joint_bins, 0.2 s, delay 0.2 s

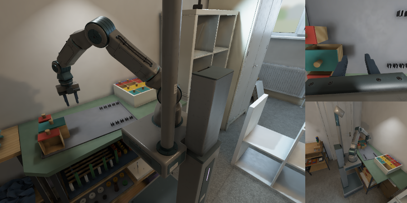R joints -50 41 -25 88 18 53 25, 544 316 183, 4 -1 -100, -7 -100 0, 43. Torso joints 611. Base. Camera -382 501 617, 65 -59 -48, -68 -74 -2

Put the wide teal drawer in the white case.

122 142 131 102 130 142 147 99 128 128 128 128
